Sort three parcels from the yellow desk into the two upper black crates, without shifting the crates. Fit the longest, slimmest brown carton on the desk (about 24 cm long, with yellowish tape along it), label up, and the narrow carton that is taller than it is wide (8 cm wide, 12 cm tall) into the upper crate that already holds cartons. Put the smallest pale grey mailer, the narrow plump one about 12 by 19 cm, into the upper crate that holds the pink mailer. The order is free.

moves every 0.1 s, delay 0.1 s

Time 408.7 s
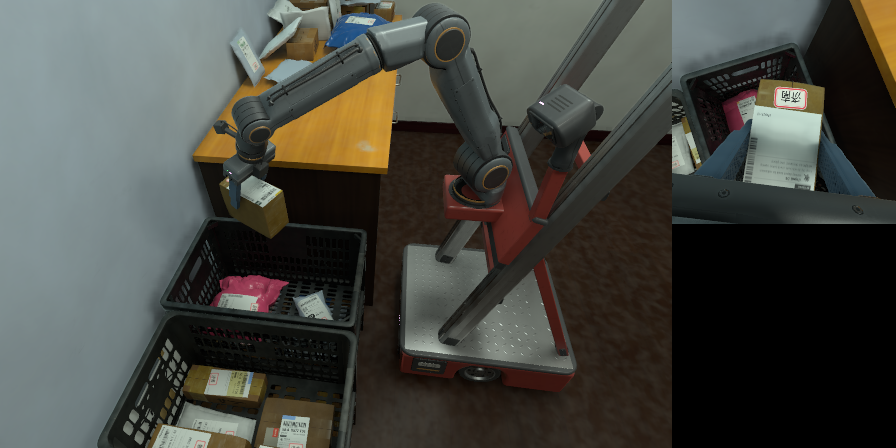C544 R436675448474593524557495582076e550577463

R511520449500490499500
R512520449500489499500
R512521449500489499500
R511521450500489499500
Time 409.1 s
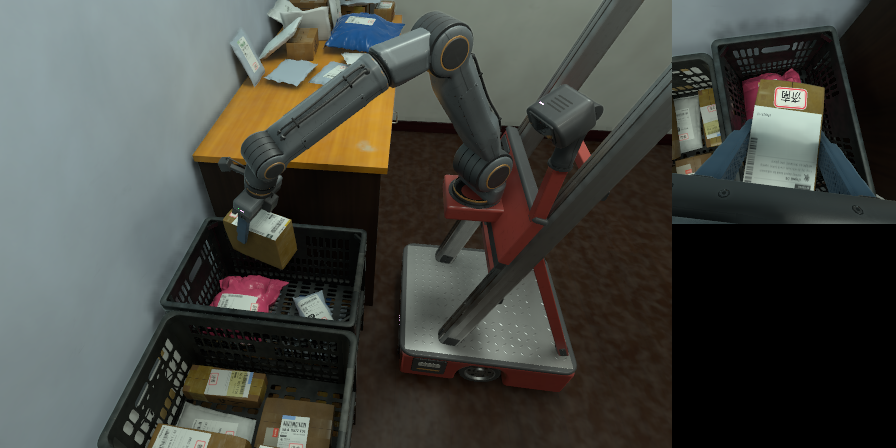C544 R441684426471593521544494589076e549579455

R511521451500489499500
R512521450500490500500
R512522450500490500500
R511522450500489499500
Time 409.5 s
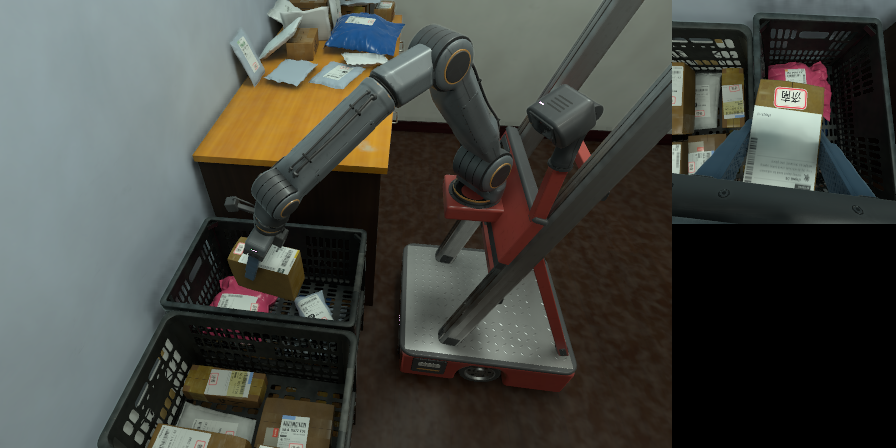C544 R446694405469593517530493595076e548583446

R511522451500489499500
R511523451500490500500
R512524453500492500500
R511524457500495500500
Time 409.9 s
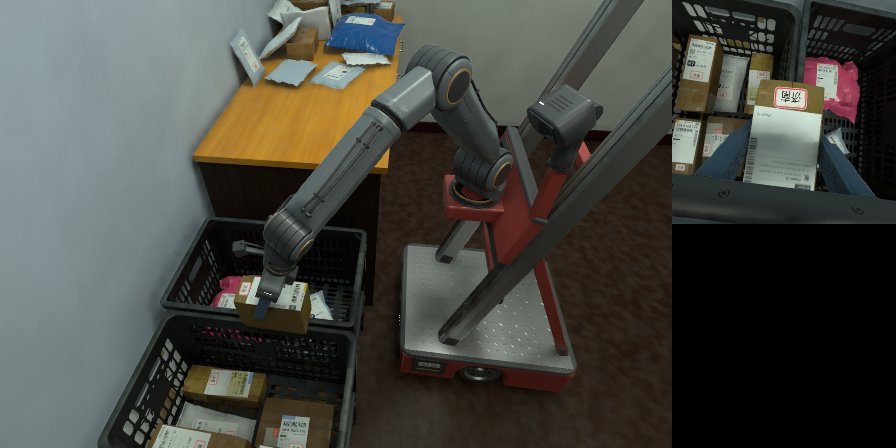C544 R451704385467593513516492598076e546589435

R508520468500497500500
R504514481
R502506493
R501501498
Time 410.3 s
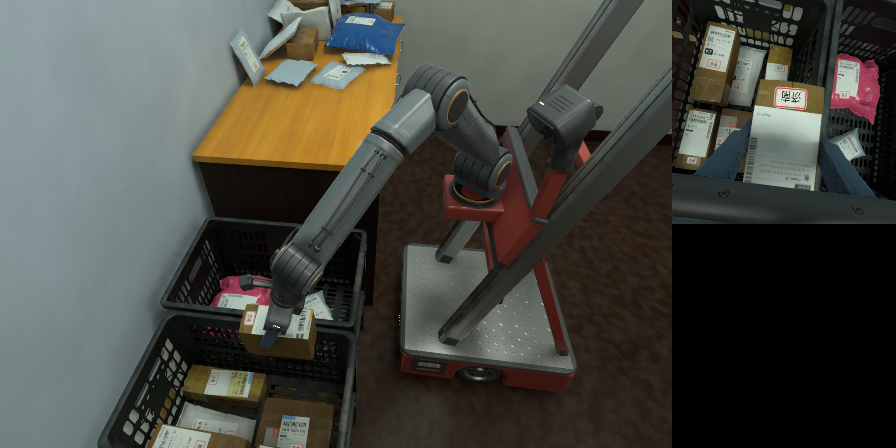C544 R453711375466593513514491599076e544594429

hold
hold
R501510501
R501523501
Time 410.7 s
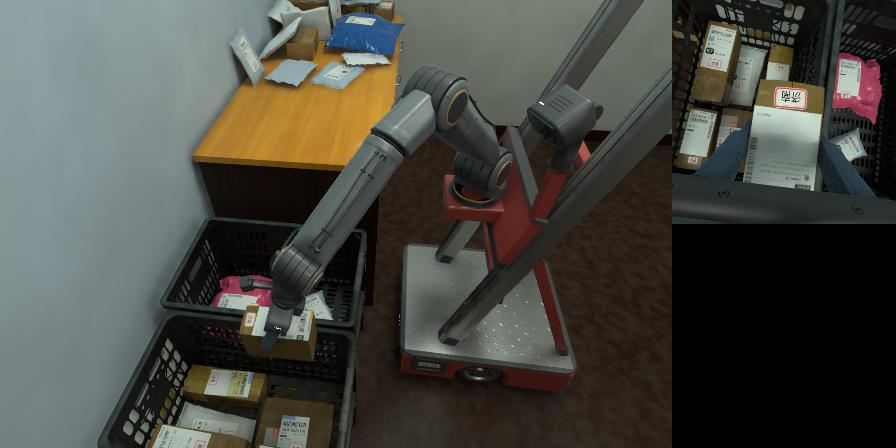C544 R453712375466593512514492599076e544594429

R501538502
R501546502
R501552502
R501553502
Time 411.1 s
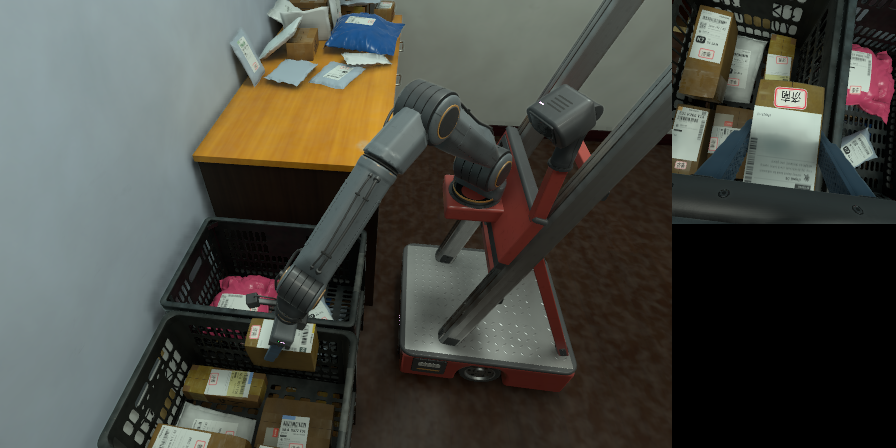C544 R453732376466593513514492599076e539602424

R501553503
R501553503
R502553502
R502551502
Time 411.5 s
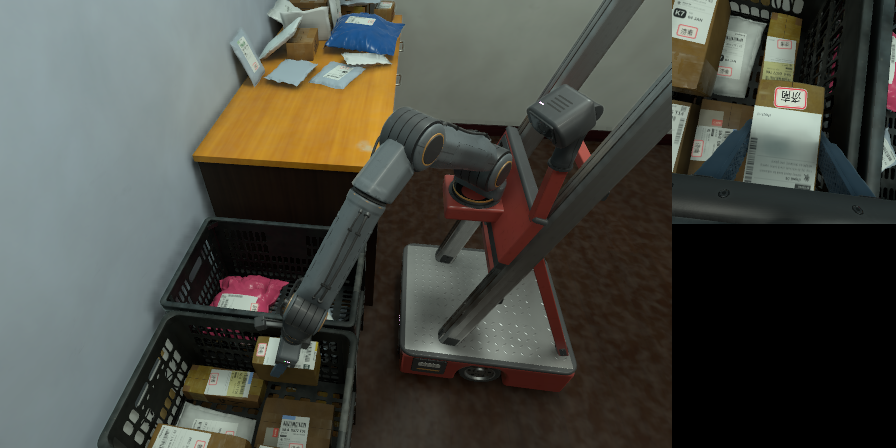C544 R454755377466593513514491599076e532614418

R501545501
R501537500
R500530500
R501527500
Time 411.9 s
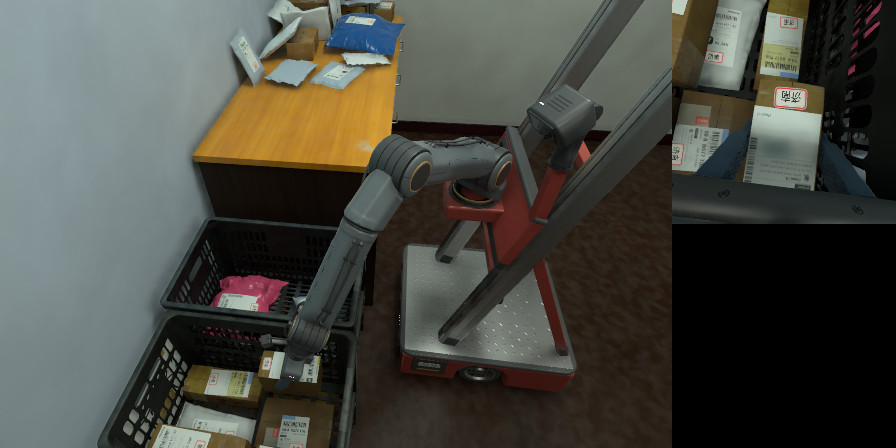C544 R454772377466593513514492599076e527625414

R501525500
R500524499
R500522499
R501519499
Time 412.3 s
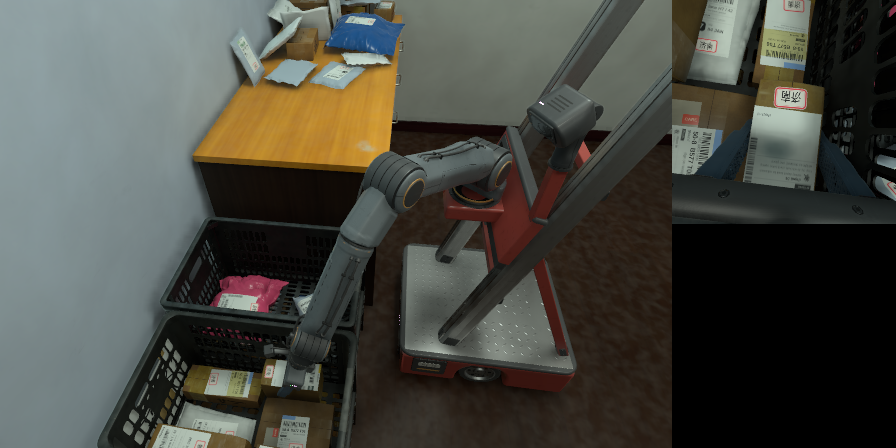C544 R454783377466593513514491599076e525633412

R500510499
R500503500
hold
R501501501501500499500
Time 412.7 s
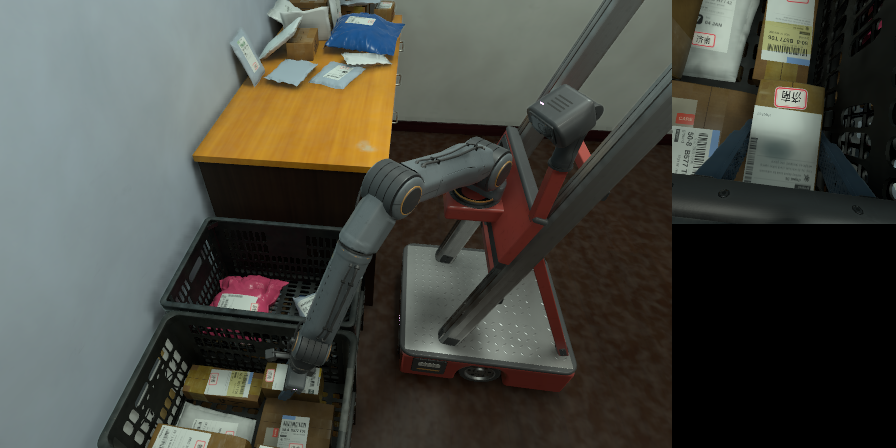C544 R454785377466593512514492599076e524635411

hold
hold
R501502501501500499510
R500502501501500499508
hold
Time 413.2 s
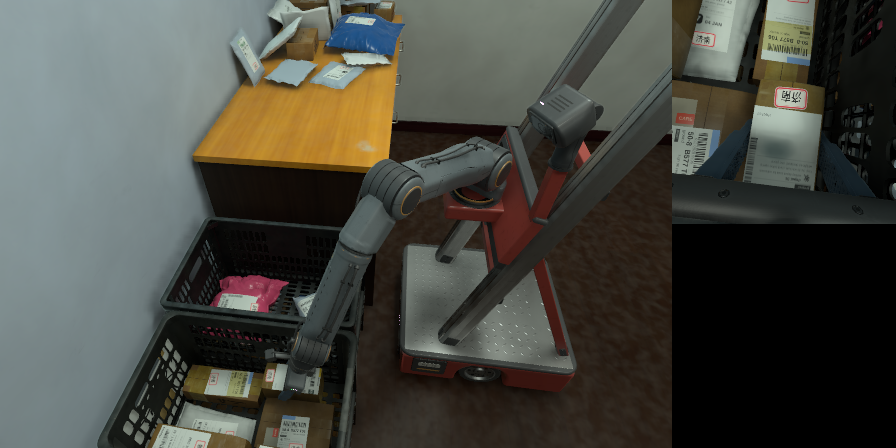C544 R454785376466593512513492599076e524636411

hold
R501500501
R501489500500500500500
R500478499
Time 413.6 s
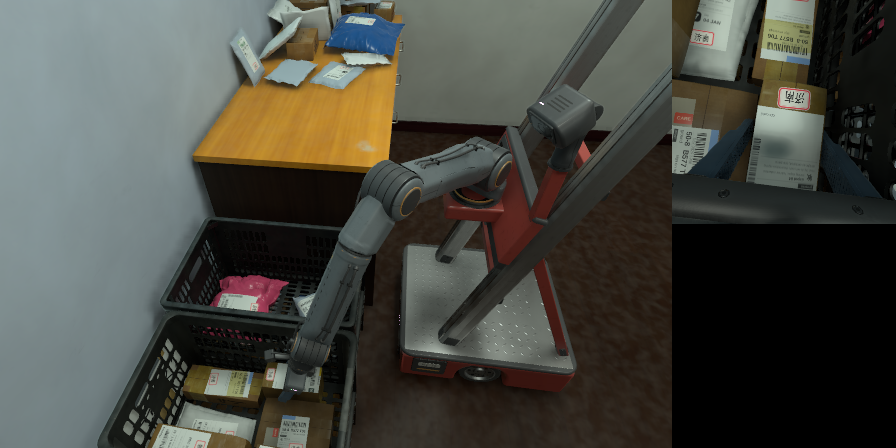C544 R454786377467594513513491599084e524636411

R500468497
R500463496
R499454495
R499448495
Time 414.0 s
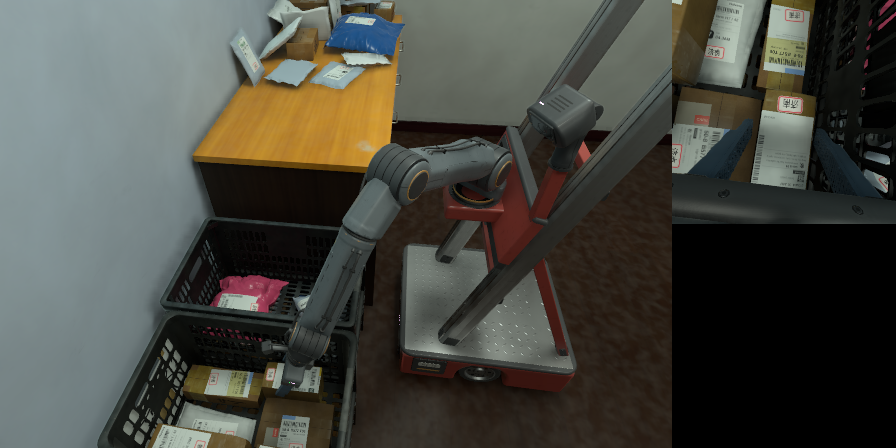C544 R454769375467593513513491599084e528624414

R499444494
R499444494
R499444494
R499444494500500500500
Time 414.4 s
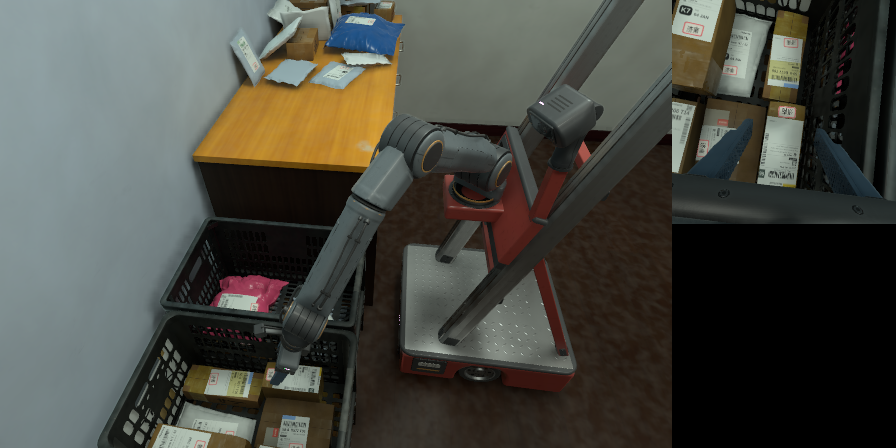C544 R453748373467593512513492599084e533613418

R499445493497500500500
R498447493494500501500
R498457494494500501500
R499470496496500500500
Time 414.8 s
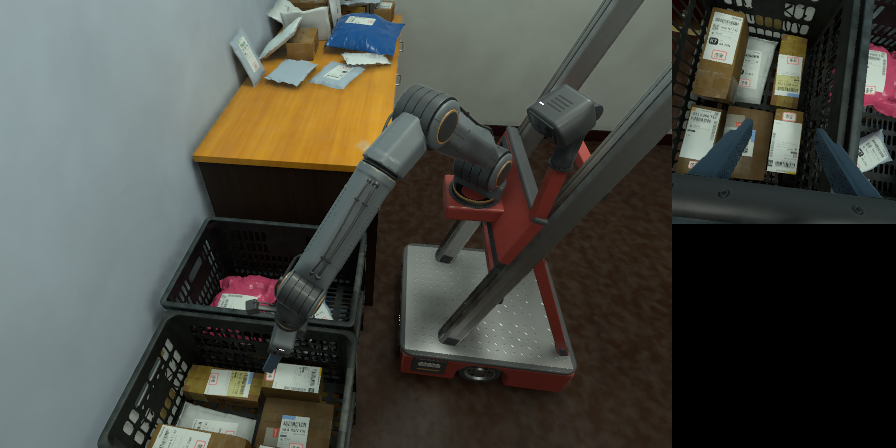C544 R453723370466594506513498599084e541599426

R500486498498500500500
hold
hold
hold
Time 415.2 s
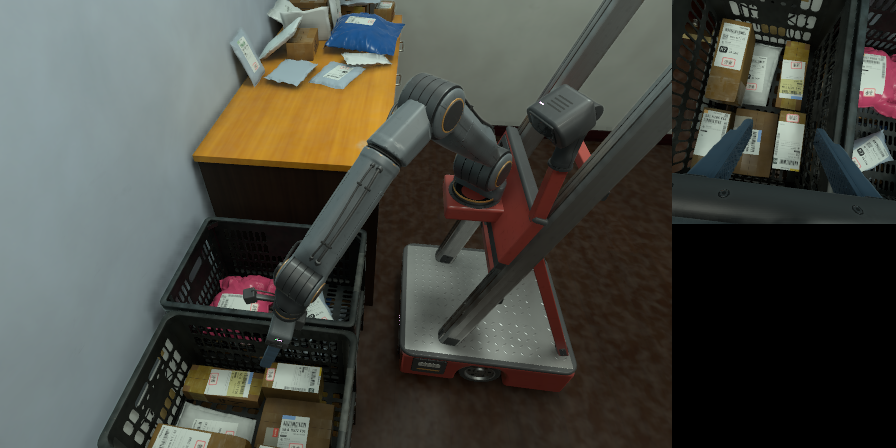C544 R453720369466594504513500599084e542597427

hold
hold
hold
hold
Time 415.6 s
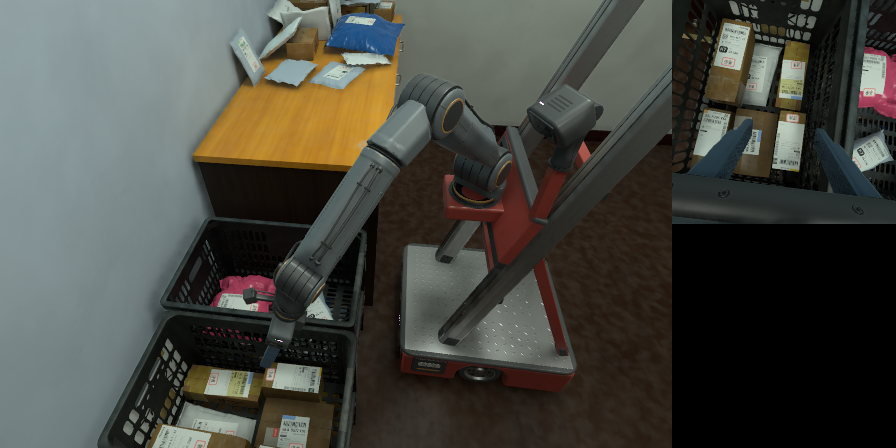C544 R453720369466594504513500599084e542597427

hold
hold
hold
hold
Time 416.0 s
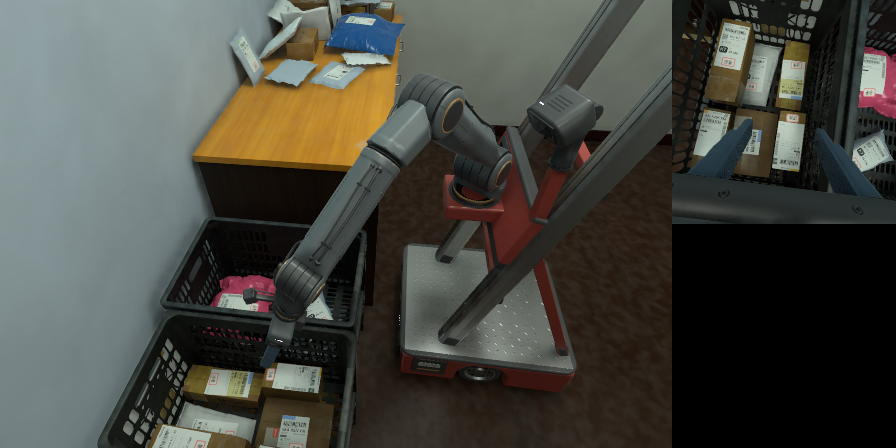C544 R453720369466594504513500599084e542597427

done
